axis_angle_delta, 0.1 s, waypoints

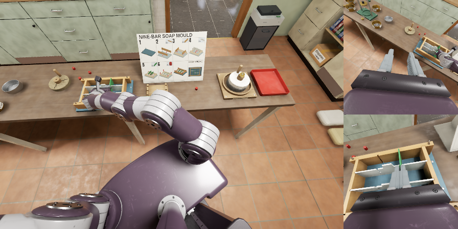R 665 -13 89, 72 -41 -55, -50 -87 -1, 3. L 437 405 390, 82 -6 -57, -9 -100 -1, 39. Base. Camera -4 -33 767, 39 -26 -88, -56 -83 0

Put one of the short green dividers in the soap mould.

right position: -0.1 0.0 -0.8; rotation: -0.86 0.50 0.12 0.7; gripper: 0.0
left position: 0.0 0.0 0.0; rotation: -0.05 0.16 -0.99 0.9
base: 0.0 0.0 0.0
